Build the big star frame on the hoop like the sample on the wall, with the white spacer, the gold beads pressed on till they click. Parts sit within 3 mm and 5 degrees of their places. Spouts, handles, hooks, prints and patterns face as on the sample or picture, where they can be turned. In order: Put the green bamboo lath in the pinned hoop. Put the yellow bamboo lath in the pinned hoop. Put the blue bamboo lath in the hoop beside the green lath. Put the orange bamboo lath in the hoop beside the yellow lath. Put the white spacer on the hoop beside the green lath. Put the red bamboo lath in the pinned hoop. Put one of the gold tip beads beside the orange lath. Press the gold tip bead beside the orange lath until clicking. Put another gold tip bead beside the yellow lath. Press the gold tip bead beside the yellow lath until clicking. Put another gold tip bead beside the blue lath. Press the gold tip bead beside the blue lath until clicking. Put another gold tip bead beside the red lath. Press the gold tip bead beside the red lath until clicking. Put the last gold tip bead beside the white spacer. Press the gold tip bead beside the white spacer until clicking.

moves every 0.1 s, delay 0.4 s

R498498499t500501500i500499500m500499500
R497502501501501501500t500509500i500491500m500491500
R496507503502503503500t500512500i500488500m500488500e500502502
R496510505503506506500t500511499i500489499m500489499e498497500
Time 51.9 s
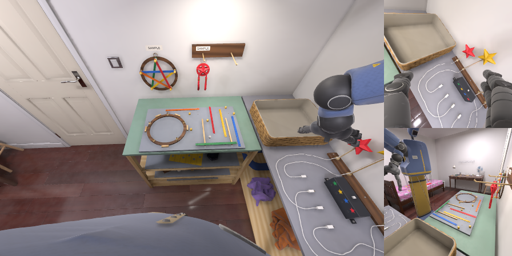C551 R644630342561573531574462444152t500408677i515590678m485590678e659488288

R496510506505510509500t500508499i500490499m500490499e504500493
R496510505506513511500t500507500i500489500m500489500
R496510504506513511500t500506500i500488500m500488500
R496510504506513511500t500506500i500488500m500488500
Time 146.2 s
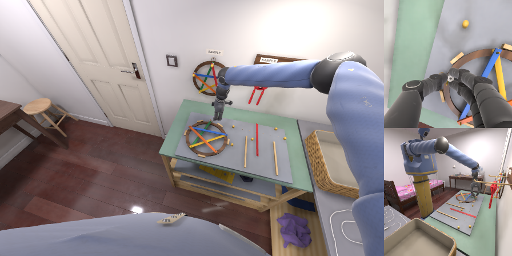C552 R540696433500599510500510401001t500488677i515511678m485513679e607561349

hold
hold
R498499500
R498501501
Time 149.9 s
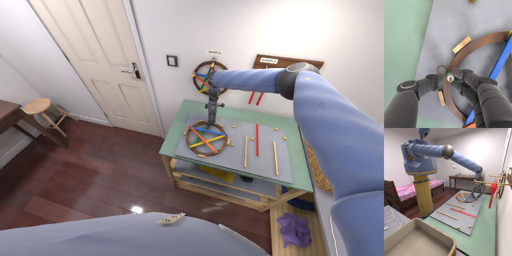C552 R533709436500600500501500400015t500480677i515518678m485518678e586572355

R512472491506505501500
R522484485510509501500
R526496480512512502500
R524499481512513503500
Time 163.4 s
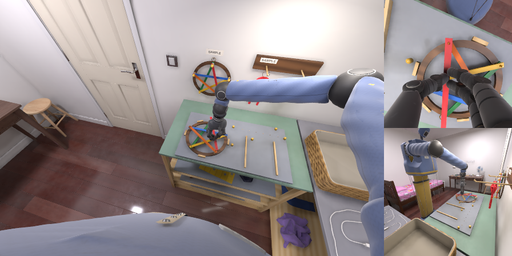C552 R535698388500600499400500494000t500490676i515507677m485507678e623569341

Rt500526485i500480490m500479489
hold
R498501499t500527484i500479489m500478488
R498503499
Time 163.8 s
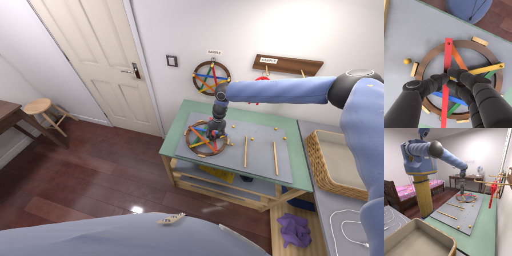C552 R535698388500600500400500494000t500490676i515507677m485507678e622570342

R498504499t500528483i500478488m500477487
R499506499t500529482m500476487
R499510499
R499512499t500530481i500477487m500475486
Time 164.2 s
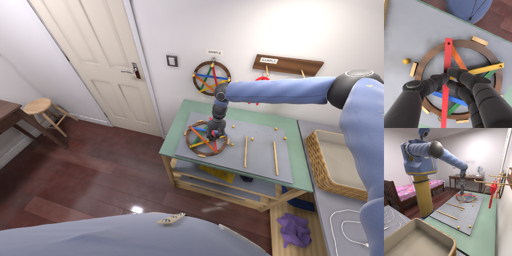C552 R534699388500600500400500494000t500490676i515507678m485507678e622570342

R499507499
Rt500532480i500476486m500474485
R498499500
hold
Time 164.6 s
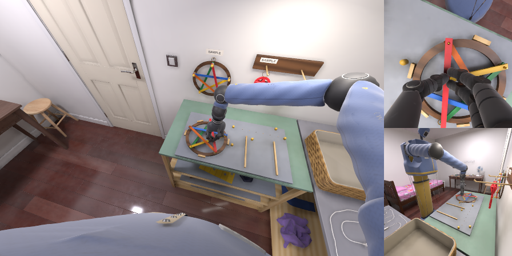C552 R534703388500600500400500495000t500490676i515507678m485507678e621573342

hold
R499499499
Rt500528482i500479488m500477487
Rt500513492i500493495m500492494
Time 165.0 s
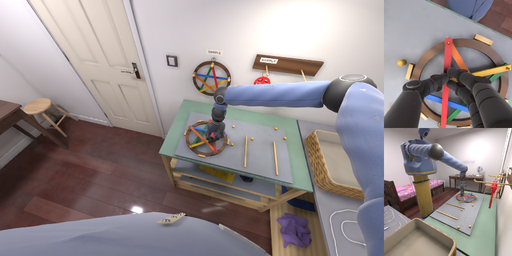C552 R534704388500600500400500495000t500490676i515507677m485507678e621574342

Rt500494499i500509499m500508499
Rt500486501i500514501m500514500
Rt500484502i500516502m500516501
Rt500490502i500509502m500510502
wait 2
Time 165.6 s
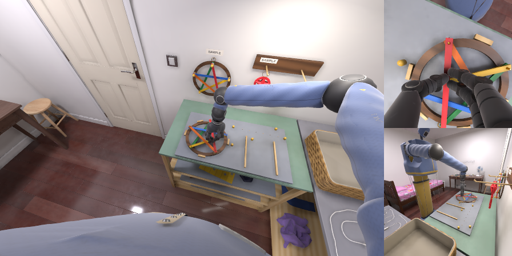C552 R534704388500600500400500495000t500489674i515510676m485510676e621574341

Rt500501500m500499500
hold
R499495499
R499488500
R504483504502497500500
R513484511505492500500
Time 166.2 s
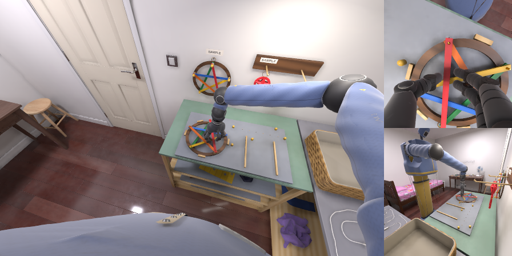C552 R534704388500600500400500494023t500477677i515522678m485522678e621574342

R519489515508488500500e517487492
R518494515509485499500e516488492
R515498513508483498500e513493493
R513499512508483498500e512495493
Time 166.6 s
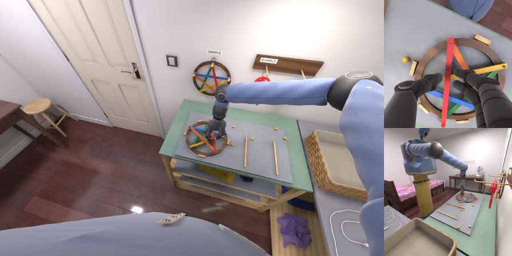C552 R536700389500600502400500491022t500477677i515522678m485522678e622572341

R513499511508483497500e512494493
R513498511508483497500e511494493
R514499511507483496500
R514498512505483496500
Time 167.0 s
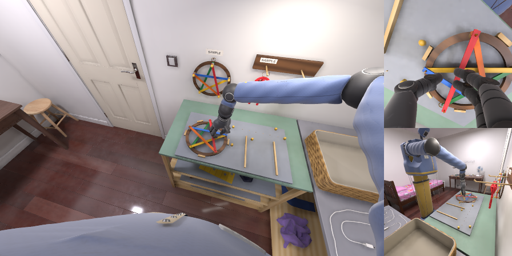C552 R543698396499599514405504469022t500477677i515522678m485522678e629566338

R514498513503483495500
R515498513502482495500
R514499513501482495500
R515499513501482494500e500490501
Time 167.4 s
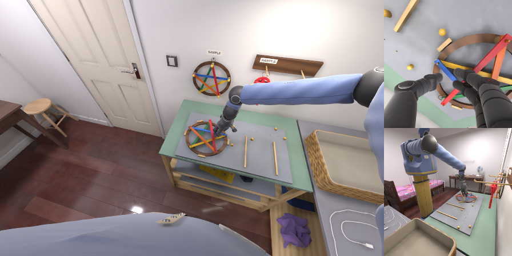C552 R550698402500597524417513446022t500477677i515522678m485522678e633563336

R514498513500483494500e497489503
R515498513499483494500e497490503
R514498513498482495500
R514499513496483495500
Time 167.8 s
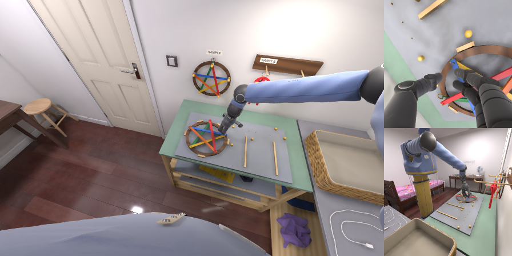C552 R556698407500597526435520427022t500477677i515522678m485522678e635560335

R513498514494483496500
R512500513493483496500
R513501513492484497500
R513501513492484498500
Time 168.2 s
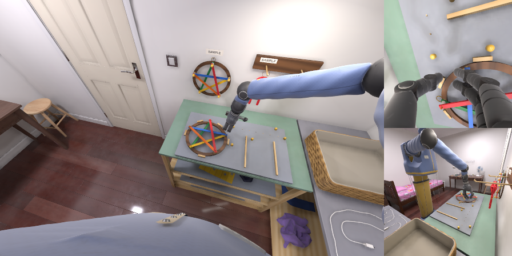C552 R563698414501597524459522412022t500477677i515522678m485522678e633554336

R515503514492484498500e487514508
R517507517490485499500
R515511514491488500500
R509511510495493500500
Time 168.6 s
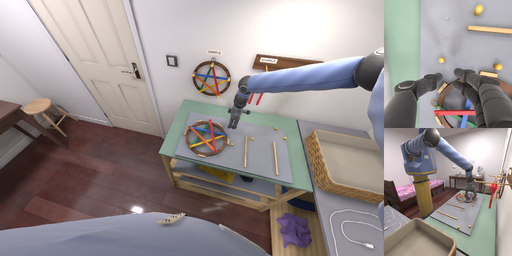C552 R569699419501599513483513402022t500477677i515522678m485522678e628552339

R504510504
hold
hold
hold
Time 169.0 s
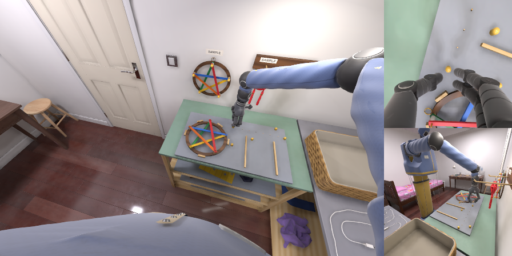C552 R576703425500600500503500400022t500477677i515522678m485522678e620556343

R498499499
hold
hold
R498499499
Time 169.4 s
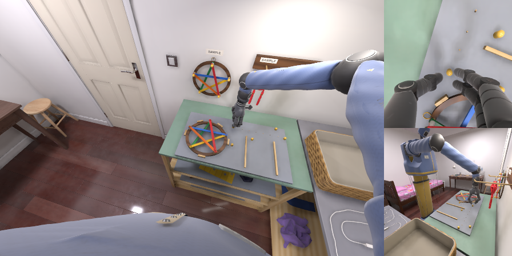C552 R577705426500600500504500400022t500477677i515522678m485522678e619558344

hold
hold
hold
R499503499
R500508499
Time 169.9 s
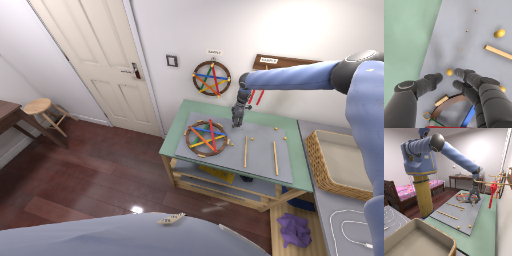C552 R577705426500600500504500400022t500477677i515522678m485522678e618558344

R500512499
R499514500
R499513499
R499509498
R500503499
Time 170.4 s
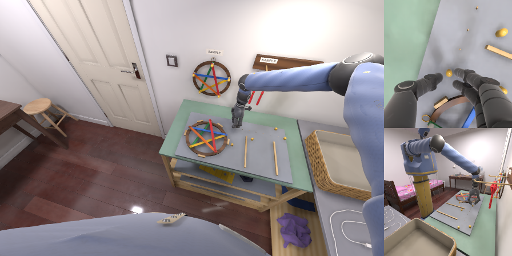C552 R577708426500600500504500400022t500477677i515522678m485522678e618560344

hold
hold
R499499499
hold
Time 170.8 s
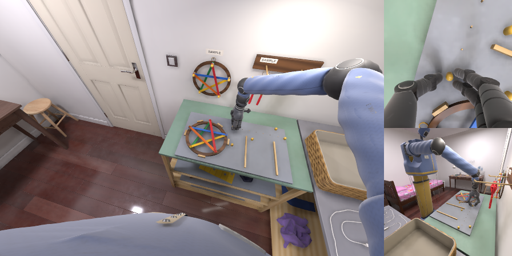C552 R577713426500600500504500400022t500477677i515522678m485522678e617564345

Rt500505500i500494500m500495500
hold
Rt500505500i500494500m500495500
Rt500505500i500494500m500494500
Rt500505500i500494500m500494500
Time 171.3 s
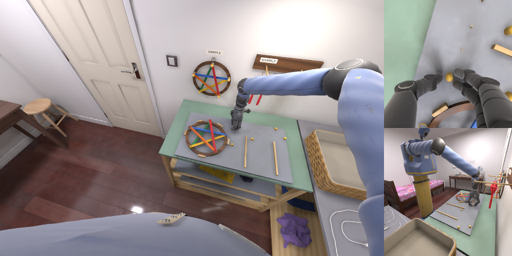C552 R577714426500600500504500400022t500477677i515522678m485522678e617564345

Rt500505500i500494500m500494500
Rt500501499i500498499m500499499
Rt500503498i500497498m500497498
Rt500506497i500495497m500495497
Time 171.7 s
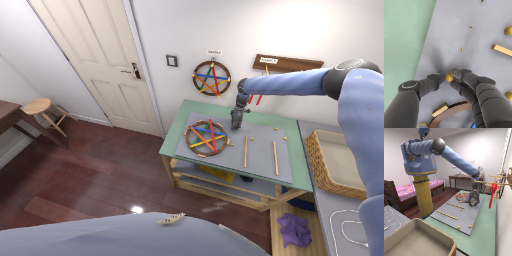C552 R577713426500600500504500400009t500484677i515515679m485515678e617564345

hold
Rm500496499
hold
hold
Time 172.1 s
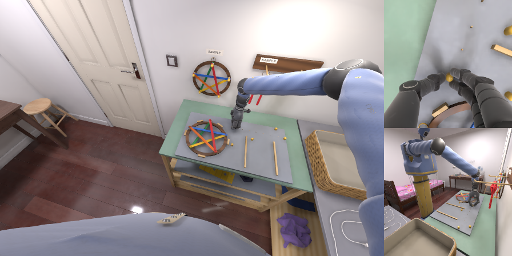C552 R577713426500600500504500400006t500484676i515513678m485513678e617564345

hold
hold
hold
R499495499
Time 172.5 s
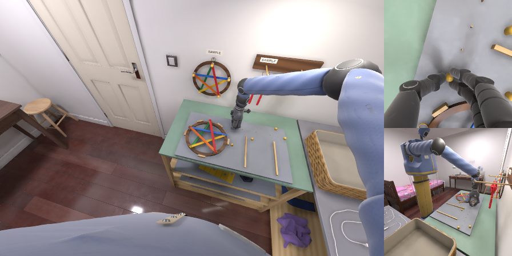C552 R577714426500600500504500400005t500485676i515513678m485513678e617564345

R499488499
R497481499501499500500
R494475499502499499500
R486474497506499499500
R473475496512498499500
R465481494516497499500e513488494
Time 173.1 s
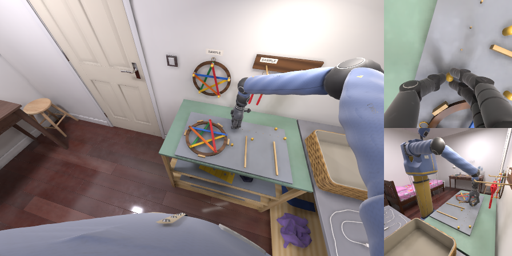C552 R577712426500600500504500400005t500485676i515513678m485513678e617563344

R459486495517496500500e508491496
R455490495515496500500
R451492495511496501500
R447493495506495501500
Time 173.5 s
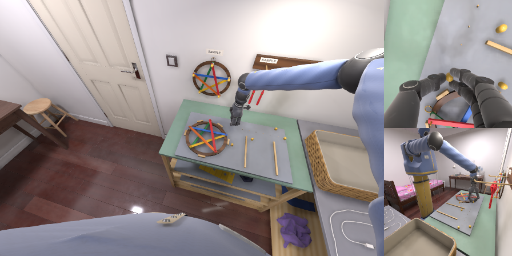C552 R571702425501599510506510401005t500485676i515513678m485513678e623555342

R447494495502494501500
R445495495501494501500e472503514
R446498495500495501500e470504515
R447499496498495501500e465505515
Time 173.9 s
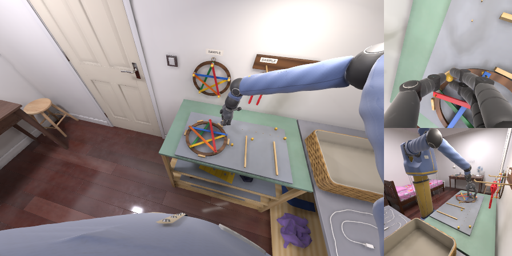C552 R552696424500595531512531406005t500485676i515513678m485513678e623552342

R448501496493495500500
R451499498488495498500
R454501499485496497500
R456502499484497496500
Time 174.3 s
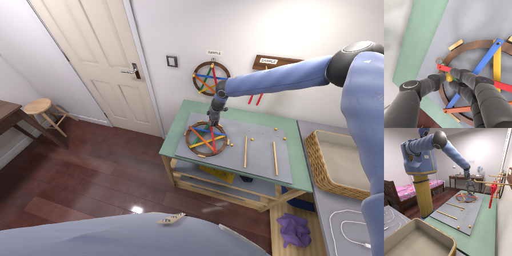C552 R530696423496594533519533408005t500485676i515513678m485513678e611554348

R457503498484498496500
R464505498488499497500
R478508498494499498500
R491507498
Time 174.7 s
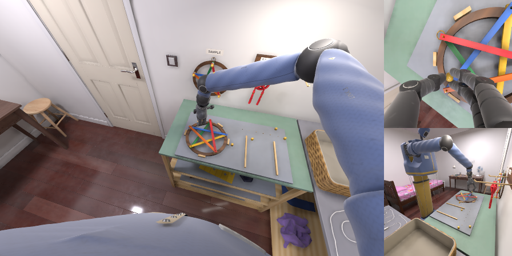C552 R509696421496598518526518405005t500485676i515513678m485513678e590555355

R498503499500500500500
R500500499
hold
hold
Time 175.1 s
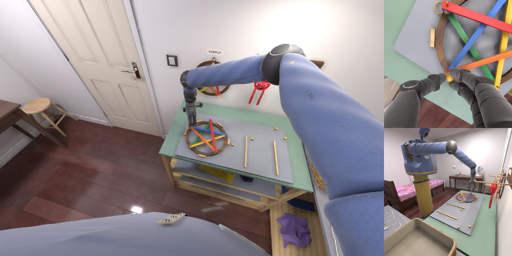C552 R496699420500600500529500404005t500485676i515513678m485513678e569560358

hold
R499499499
R500499499
hold
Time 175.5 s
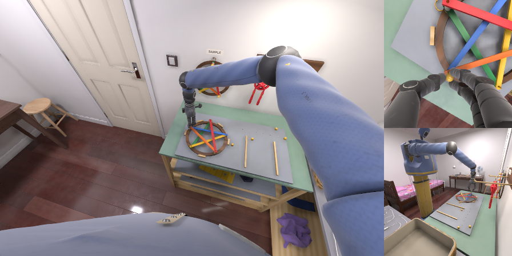C552 R495700420500600500529500404005t500485676i515513678m485513678e567561359

hold
hold
R499500500
R499502501
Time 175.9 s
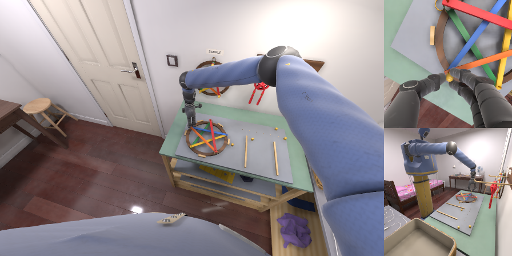C552 R495700420500600500529500404005t500485676i515513678m485513678e568561359

R499504501
R499505500
R500506499
R500506499
hold
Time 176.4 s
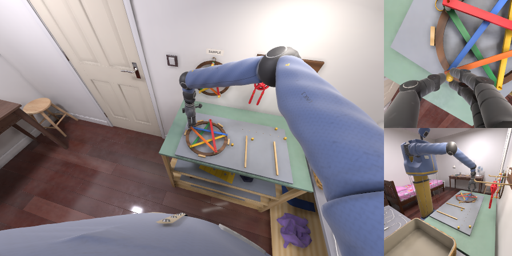C552 R495701421500600500529500404005t500485676i515513678m485513678e567561359

hold
hold
Rt500503499i500498499m500498499
Rt500501500i500499500m500499500
